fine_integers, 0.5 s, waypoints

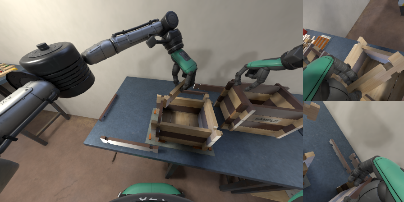R 477 -396 233, 0 1 -100, 94 33 0, 27, tips 15 26 124, 23 68 126, 6 68 125, -10 40 65, -21 39 59. L 461 -118 239, 0 1 -100, 65 76 0, 9, tips 15 -36 124, 23 -59 125, 6 -59 125, -10 -40 61, -20 -38 55. Base. Head 0 41. Camera 117 0 502, 70 0 -71, 0 -100 0
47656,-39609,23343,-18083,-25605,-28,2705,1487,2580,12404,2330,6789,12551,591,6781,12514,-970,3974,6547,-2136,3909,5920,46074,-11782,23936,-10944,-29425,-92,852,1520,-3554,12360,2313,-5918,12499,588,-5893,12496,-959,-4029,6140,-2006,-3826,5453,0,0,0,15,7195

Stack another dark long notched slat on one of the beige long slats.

47575,-39633,23384,-18088,-25617,-47,2722,1499,2561,12406,2326,6760,12550,589,6787,12511,-973,3978,6506,-2114,3919,5924,46014,-11782,24002,-10943,-29436,-106,0,1720,-5625,11563,2141,-4787,12091,539,-4809,11994,-980,-4051,6170,-1939,-3821,5426,-2342,-5773,1796,-3,7184
